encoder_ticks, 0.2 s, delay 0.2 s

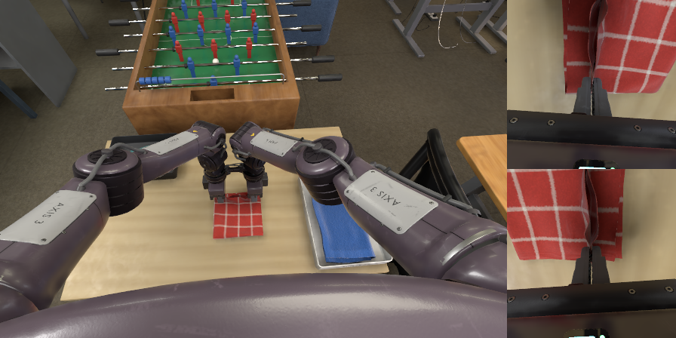R joints 61 -12 -120 21 -63 16 41, 489 -34 32, -18 0 -98, 98 1 -18, 2. L joints 60 1 -100 33 -67 -3 33, 491 83 36, -17 0 -99, -99 0 17, 2. Torso joints 878. Base. Camera 126 -4 814, 52 -4 -85, -7 -100 0
2746,1913,685,2288,1331,2231,2514,2,2732,2064,907,2420,1281,2019,2421,2,878,0,0,2048

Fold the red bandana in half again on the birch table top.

2728,1846,437,2207,1433,2442,2644,0,2712,1941,840,2186,1294,2122,2345,0,878,0,0,2048
